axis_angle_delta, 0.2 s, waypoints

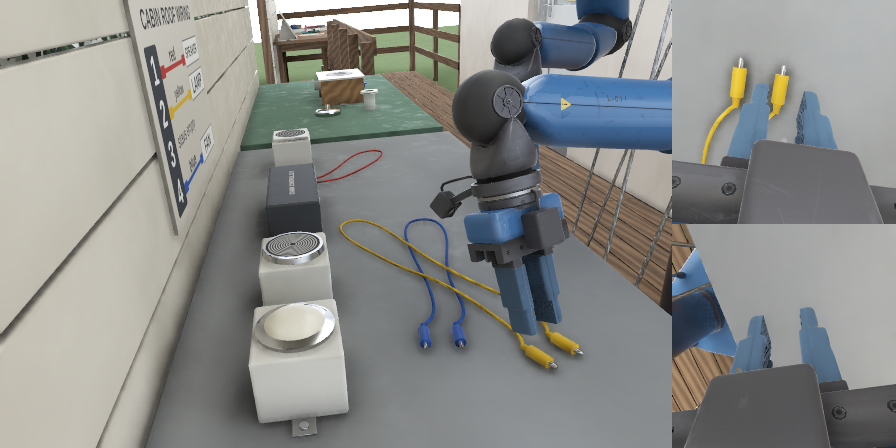R 247 -22 77, 5 34 -94, 99 -14 0, 26. L 368 320 55, -15 31 -94, 90 43 0, 26. Base. Camera 590 772 383, -4 -91 -40, -99 8 -8

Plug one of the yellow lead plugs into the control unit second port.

right position: 0.0 0.0 0.0
left position: -0.1 -0.1 -2.3; rotation: -0.43 -0.30 -0.85 0.1
base: 0.0 0.0 0.0
